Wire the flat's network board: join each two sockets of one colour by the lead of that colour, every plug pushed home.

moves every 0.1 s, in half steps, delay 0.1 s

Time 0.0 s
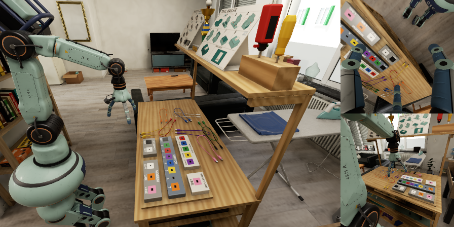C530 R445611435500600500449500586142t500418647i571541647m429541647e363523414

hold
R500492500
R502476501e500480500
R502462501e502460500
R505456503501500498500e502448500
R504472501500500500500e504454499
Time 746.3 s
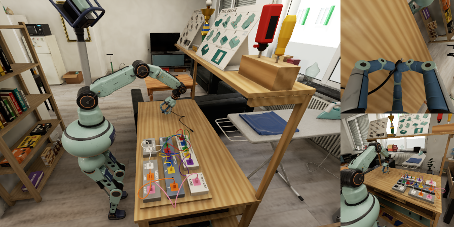C530 R492662540448585498454474585008t500486632i508505631m489507632e454563510

R499406515498524484500
R498408517498526484500
R498406519498530482500
R501408520496530482500
R501408522496532482500
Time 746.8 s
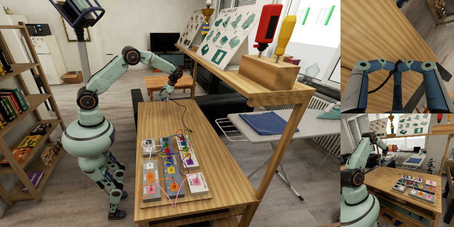C530 R492636545463593508473481594008t500486632i508505631m489507632e441543505

R502408526494532483500
R502408526492534483500
R504410528492534483500
R507412529492536483500t500506496m505492494
R509412531491538486500
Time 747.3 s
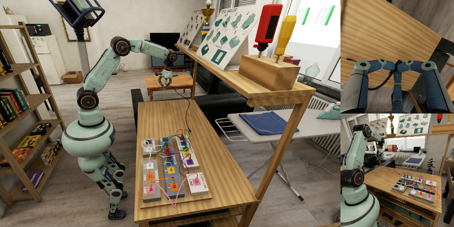C530 R494611552483598510501490599008t500486632i508505631m489507632e429532504

R512412532489538486500
R512416532487536487500t500507495i500499501m506491493
R511420528487534489500t500506495m505492494
R510430524489532490500t500507495m506491493
R509442521490526492500t500508494i499499500m507491492
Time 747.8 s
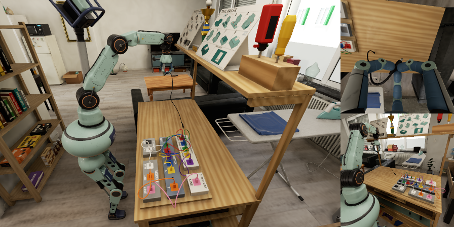C530 R497588560497600503534498594008t500486632i508504631m489507632e427533509

R508454517492520494500
R507466511493516497500
R506476507495512497500m507490492
R503484505498508499500
R501490504498504499500
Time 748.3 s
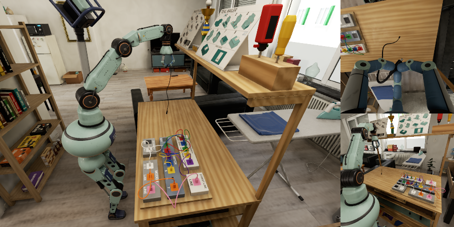C530 R499578564502600497549502587008t500486632i508504631m489507632e431539515

R500494502
hold
hold
hold
hold
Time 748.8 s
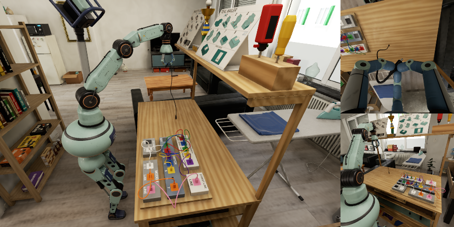C530 R499576564502600496550502586008t500486632i508504631m489507632e431540516

hold
hold
hold
hold
hold
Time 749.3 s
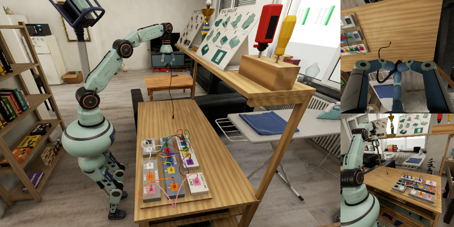C530 R499577564502600496550502586008t500486632i508504631m489507632e431540516

hold
hold
hold
hold
hold
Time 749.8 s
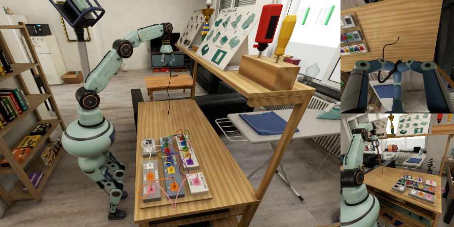C530 R499577564502600496550502587008t500486632i508504631m489507632e431540516

hold
hold
hold
hold
hold
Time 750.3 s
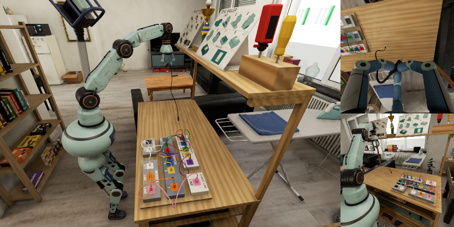C530 R499577564502600496550502586008t500486632i508504631m489507632e431540516

hold
hold
hold
hold
hold
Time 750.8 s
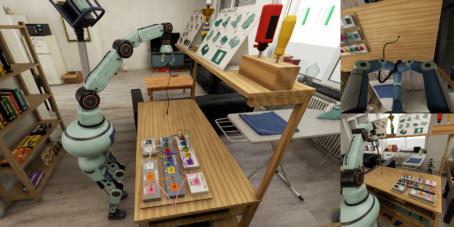C530 R499577564502600496550502587008t500486632i508504631m489507632e431540516

hold
hold
hold
hold
hold
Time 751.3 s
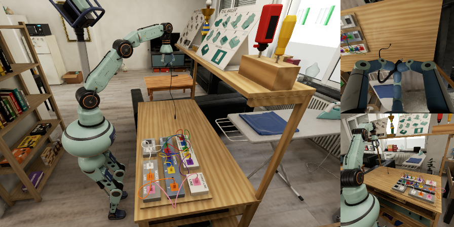C530 R499577564502600496550502586008t500486632i508504631m489507632e431540516

hold
hold
hold
hold
hold
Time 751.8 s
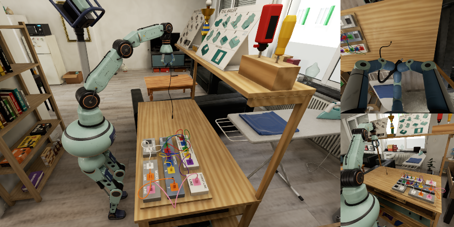C530 R499577564502600496550502587008t500486632i508504631m489507632e431540516

hold
hold
hold
hold
hold
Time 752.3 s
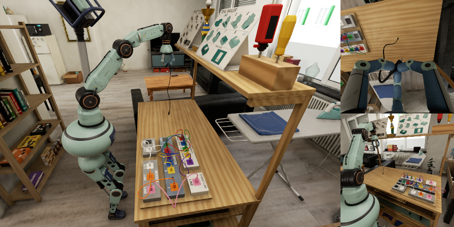C530 R499577564502600496550502587008t500486632i508504631m489507632e431540516

hold
hold
hold
hold
hold
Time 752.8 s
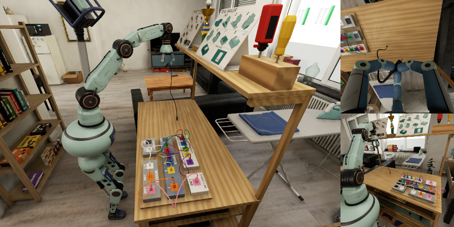C530 R499577564502600496550502587008t500486632i508504631m489507632e431540516

hold
hold
hold
hold
hold
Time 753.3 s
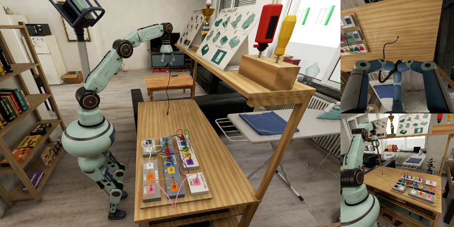C530 R499577564502600496550502587008t500486632i508504631m489507632e431540516

hold
hold
hold
hold
hold
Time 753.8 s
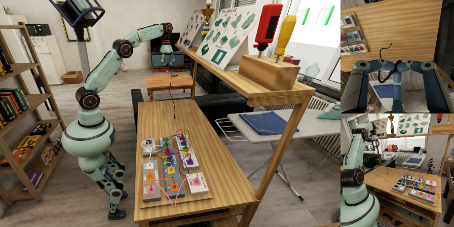C530 R499577564502600496550502586008t500486632i508504631m489507632e431540516

hold
hold
hold
hold
hold
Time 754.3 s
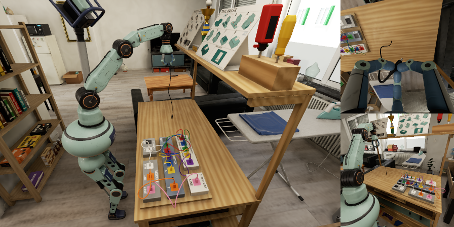C530 R499577564502600496550502587008t500486632i508504631m489507632e431540516

hold
hold
hold
hold
hold
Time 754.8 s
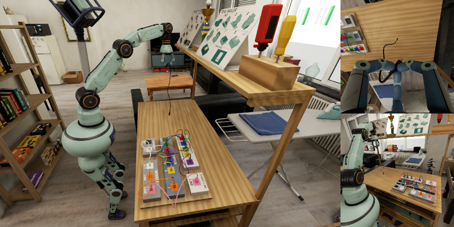C530 R499577564502600496550502587008t500486632i508504631m489507632e431540516

hold
hold
hold
hold
hold
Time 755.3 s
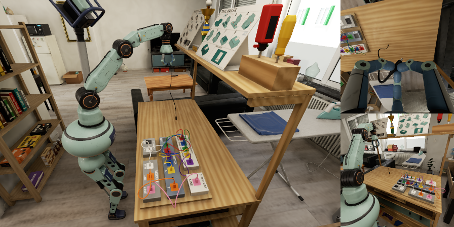C530 R499577564502600496550502587008t500486632i508504631m489507632e431540516

hold
R502502500
R507516496498502499500
R512534491
R515550486495500497500
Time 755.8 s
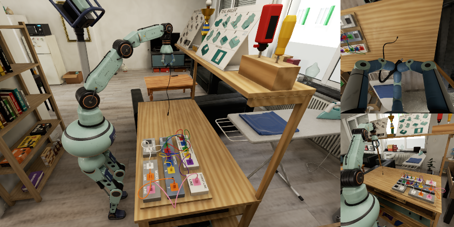C530 R500579563503600495551503586008t500486632i508504631m489507632e431539515

R518562479495500495500t500507495i500499501m506491493
R520572471492502494500t500507494m507491492
R518576463490502492500t500508494
R512578456488500493500
R507576451488500493500
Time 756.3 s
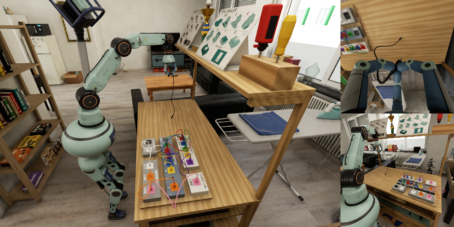C530 R505598556507599488552507585008t500486632i508504632m489507632e429536511

R501572444488500491500
R498568439488500491500
R495564433488500491500
R494560432488500493500
R492556432488500493500
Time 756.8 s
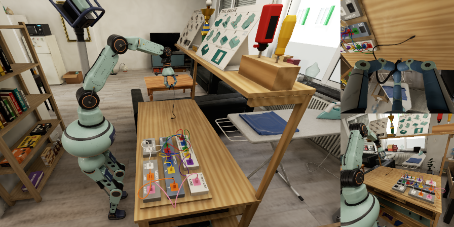C530 R505617539515596477552512584008t500486632i509504632m489507632e426531506

R491554428488502493500
R489552427490502492500
R489550425490500494500
R491546424490500494500
R490546422490500494500
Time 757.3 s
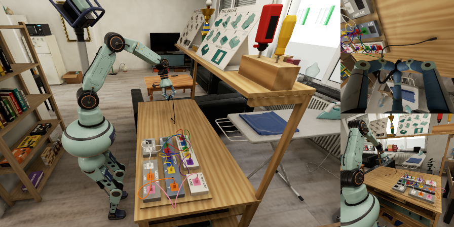C530 R503632516522592467554517583008t500486632i509504632m489507632e424528500

R488546423490500494500
R488546423490502494500
R490546422490502494500
R490546422490500492500
R490546422490500492500
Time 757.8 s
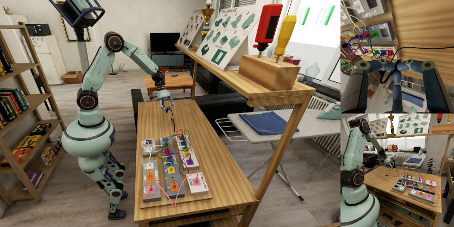C530 R501644497526588460555520581008t500486632i509504632m489507632e426528496

R493546424488500493500
R495548425488502493500
R495552427488502493500
R497556435490500494500
R498556447493500496500
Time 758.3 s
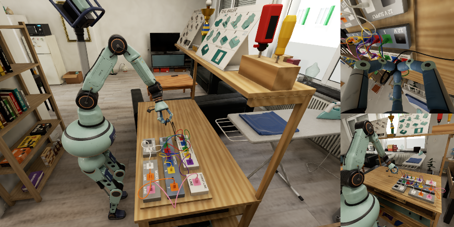C530 R499657476532581451557525578008t500486632i509504632m489507632e434533492

R498552464495502497500
R499546478497502497500t500506496i499500500m506492494
R499536488t500505496m505493495
R498524492
R499514496500500498500t500506496i499501500
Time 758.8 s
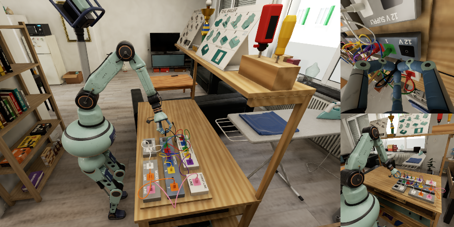C530 R499670468533579449558525577008t500486632i509504632m489507632e442540492

R500508498
hold
hold
hold
R499502502
R497504505
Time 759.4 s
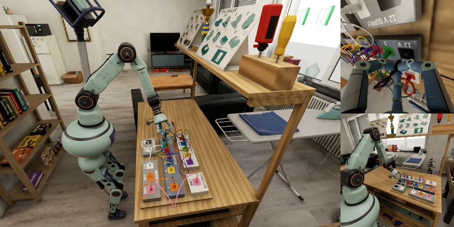C530 R499671468534579449558525577008t500486632i508505632m489507632e443541492

R495506505502498500500
R495508505
R497510505
R499510504
R499510502
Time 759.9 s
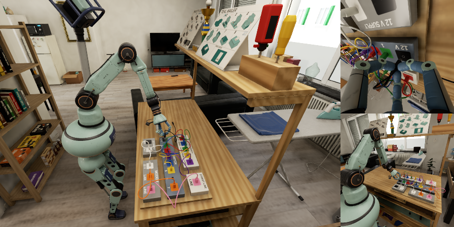C530 R497673470534579450558524578008t500486632i508505632m489507632e444542493

R500510500
R502508500
R504504499i500499500
R502504500
R501504498
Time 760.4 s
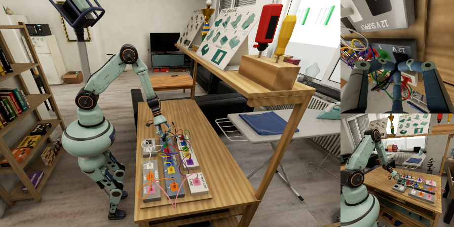C530 R498675470534579450558524578008t500486632i508505632m489507632e445544493

R501504498
R502504500
R502506500t500505497i498499497m505494495
R500506500
R500506500t500506496i496498496m506493494
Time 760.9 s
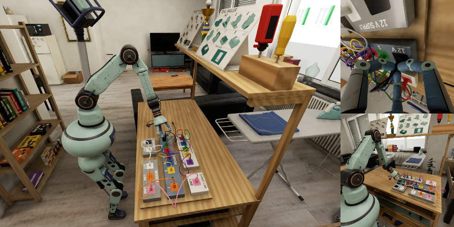C530 R498676469534579450558524578008t500486632i508504631m489506632e446544493

R500500500t500507496m507492494
Ri497498498
Ri497499499m508492493
Ri498499499m507492493
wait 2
Rt500506496i500500501m506493494
R500500500505498503500t500505497i501501502m505494495
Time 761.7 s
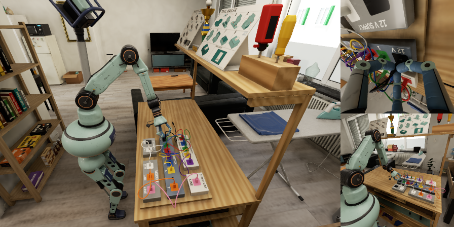C530 R498676469534579450558524578007t500486632i507503630m489506632e446544493

R500500500512498507500
R500502500515500511500t500505496
R500502500515500513500i497498497m506494495
R500502500517500512500i496498496
R500502500519498512500t500507496i497498497m507493494
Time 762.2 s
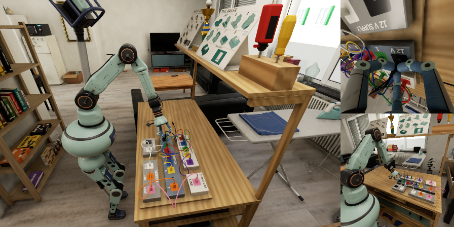C530 R498676470528587459555520581007t500486632i506504630m489506632e444542488

R500500500520498514500
R500502500518500514500i498499499m508492493
R502502500518500514500t500506496i499499500m508493494
R500502500520498514500m507493494
R500502500519498512500t500507496m508492494
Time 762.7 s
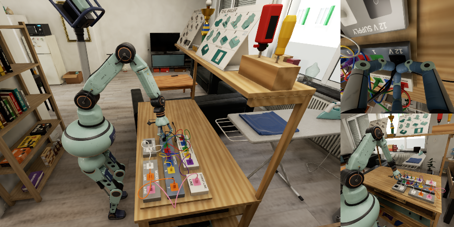C530 R498676470517595475553513584006t500486632i506503629m489506632e444540482

R500502500517500512500i498499499
R500502500517500512500
R500502500515500511500
R500502500512498509500
R498504500512498509500
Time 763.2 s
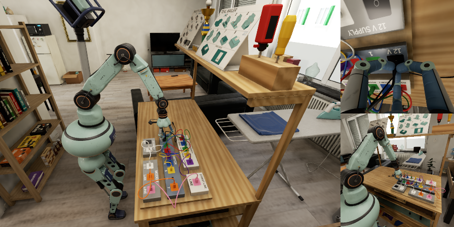C530 R498676470507599489551506586007t500486632i506503630m488506632e445541477

R499504502510500506500
hold
R498504500500500502500
hold
Rt500508495i498498498m509492492
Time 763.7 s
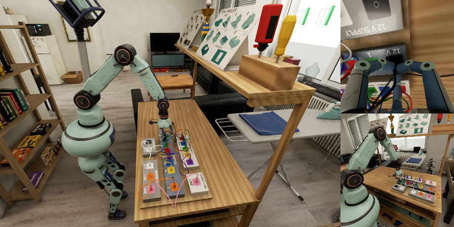C530 R498676470504600494551503586007t500486632i506503630m488506632e445542476

Rt500512492i492495493m514489487
R499508502t500516489i487492488m518486482
R499510502
Rm519486482
Rt500515489
